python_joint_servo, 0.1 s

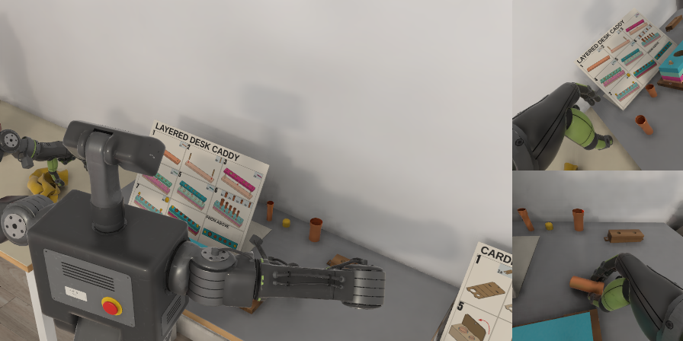R joints 77 66 -119 128 6 -64 146, 426 -247 19, 31 37 -87, 76 -65 0, 20, tips 15 30 124, 24 64 126, 6 66 125, -10 40 63, -21 39 57. L joints -20 74 27 103 111 -52 -39, 442 403 182, 26 -24 -94, -77 54 -35, 70, tips 15 -5 124, 24 -89 125, 6 -90 125, -10 -40 66, -21 -39 59. Torso joints 460. Base. Camera -853 -616 1300, 78 28 -57, 36 -93 4
right.servo_j([1.343, 1.145, -2.077, 2.236, 0.110, -1.119, 2.555])
right.gripper.move(0.020)
right.move_thumb(0.015, 0.030, 0.124)
right.move_index(0.024, 0.064, 0.126)
right.move_middle(0.006, 0.066, 0.125)
right.move_ring(-0.010, 0.040, 0.063)
right.move_little(-0.021, 0.039, 0.057)
left.servo_j([-0.352, 1.287, 0.471, 1.803, 1.941, -0.900, -0.682])
left.gripper.move(0.070)
left.move_thumb(0.015, -0.005, 0.124)
left.move_index(0.024, -0.089, 0.125)
left.move_middle(0.006, -0.090, 0.125)
left.move_ring(-0.010, -0.040, 0.066)
left.move_little(-0.021, -0.039, 0.059)
torso.move(0.460)
base.move(0.000, 0.000, 0.000)

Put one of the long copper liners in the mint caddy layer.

right.servo_j([1.362, 1.158, -2.067, 2.256, 0.137, -1.126, 2.533])
right.gripper.move(0.005)
right.move_thumb(0.016, 0.040, 0.122)
right.move_index(0.023, 0.057, 0.124)
right.move_middle(0.006, 0.062, 0.124)
right.move_ring(-0.010, 0.040, 0.061)
right.move_little(-0.020, 0.040, 0.055)
left.servo_j([-0.353, 1.286, 0.472, 1.803, 1.940, -0.900, -0.682])
left.move_thumb(0.015, -0.004, 0.124)
left.move_index(0.024, -0.088, 0.125)
left.move_ring(-0.010, -0.041, 0.066)
left.move_little(-0.021, -0.040, 0.059)
